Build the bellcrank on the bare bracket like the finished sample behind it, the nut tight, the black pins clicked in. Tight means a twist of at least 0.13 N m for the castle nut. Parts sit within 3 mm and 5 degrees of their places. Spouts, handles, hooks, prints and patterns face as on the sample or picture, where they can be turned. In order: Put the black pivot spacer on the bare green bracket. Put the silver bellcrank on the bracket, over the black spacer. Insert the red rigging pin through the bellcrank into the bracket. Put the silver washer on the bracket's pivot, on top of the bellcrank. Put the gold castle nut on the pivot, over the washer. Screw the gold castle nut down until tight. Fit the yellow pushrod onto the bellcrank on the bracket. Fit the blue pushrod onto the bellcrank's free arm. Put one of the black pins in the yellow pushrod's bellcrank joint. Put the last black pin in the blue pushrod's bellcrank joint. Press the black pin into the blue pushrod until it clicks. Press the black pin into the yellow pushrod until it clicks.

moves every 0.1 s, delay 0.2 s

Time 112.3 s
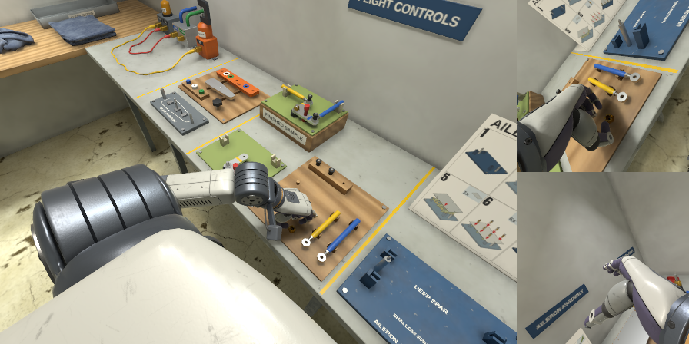C550 R650519220559526577580464451096t515488623i521606624m504606625r487607622l472604602e608591159 L523647327500600500403500476016t517475606i517431608m506456574r490460566l478461560e417606321 E549550

L499512500
L499507500
hold
hold
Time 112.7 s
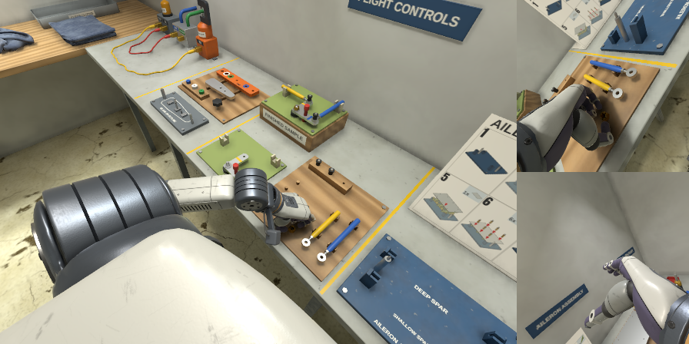C550 R650519220559526577580464451096t515488623i521606624m504606625r487607622l472604602e608591159 L522651327500600500403500476016t517475606i517431608m506456574r490460566l478461560e416607319 E549550

hold
Lt500495500i500505500
hold
hold
Li501505500
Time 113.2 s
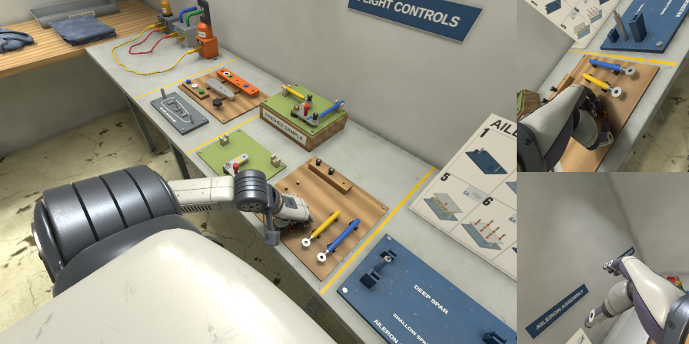C550 R650519220559526577580464451096t515488623i521606624m504606625r487607622l472604602e608591159 L522652327500600500403500476015t517474606i517432608m506456574r490460566l478461560e416607319 E549550

Li500505500
Lt500503500i501505500
Lt500504500i500505500
Lt501500500i500501500
